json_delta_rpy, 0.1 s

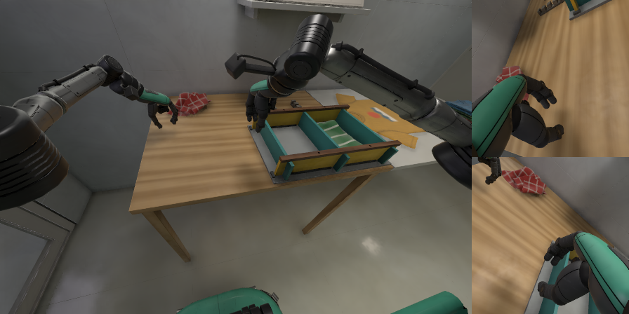R 530 -172 954, 1 0 -100, 100 -1 1, 35, tips 14 22 124, 24 72 125, 7 72 125, -10 41 66, -21 39 59. L 737 99 840, 0 0 -100, -49 87 0, 36, tips 15 -22 124, 24 -72 125, 6 -72 125, -10 -40 66, -21 -39 59. Base. Head -14 33. Camera 189 -21 1199, 66 -20 -72, -23 -97 6

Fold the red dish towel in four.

{"left": {"grip": 0.38}, "base": {"forward": 3.2, "left": 0.0, "turn_left": 0.0}}
